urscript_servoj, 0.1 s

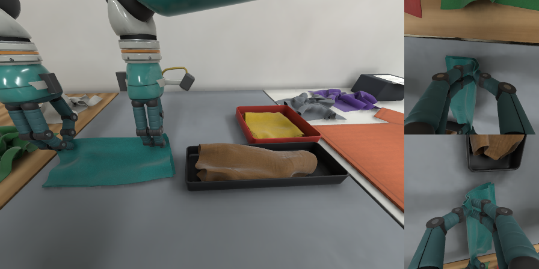R joints 89 10 -76 63 -92 86 66, 430 96 51, -16 0 -99, -99 -6 16, 0, tips 0 -11 145, 12 7 147, -12 4 146. L joints 82 70 -88 100 -83 73 49, 420 289 50, -15 -1 -99, 99 6 -15, 0, tips 0 10 145, 12 -5 147, -12 -4 146. Torso joints 480. Base. Head 0 38. Camera 194 0 247, 79 0 -62, 0 -100 0
servoj([1.5467, 0.1726, -1.3204, 1.0958, -1.6005, 1.5070, 1.1569]) # right
rq_move(255) # right
set_thumb([0.000, -0.011, 0.145]) # right
set_index([0.012, 0.007, 0.147]) # right
set_middle([-0.012, 0.004, 0.146]) # right
servoj([1.4245, 1.2216, -1.5442, 1.7538, -1.4556, 1.2714, 0.8556]) # left
rq_move(255) # left
set_thumb([0.000, 0.010, 0.145]) # left
set_index([0.012, -0.005, 0.147]) # left
set_middle([-0.012, -0.004, 0.146]) # left
set_torso([0.480])
set_base([0.000, 0.000, 0.0000])
set_head([0.0014, 0.6633])

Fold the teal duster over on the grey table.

servoj([1.5475, 0.1264, -1.3199, 0.9625, -1.5837, 1.5180, 1.0770]) # right
set_thumb([0.000, 0.003, 0.138]) # right
set_index([0.012, -0.005, 0.141]) # right
set_middle([-0.012, -0.007, 0.141]) # right
servoj([1.4144, 1.1783, -1.5432, 1.6620, -1.4297, 1.2897, 0.7977]) # left
rq_move(254) # left
set_thumb([0.000, -0.005, 0.138]) # left
set_index([0.012, 0.008, 0.141]) # left
set_middle([-0.012, 0.007, 0.140]) # left
set_base([0.000, 0.000, 0.0003])
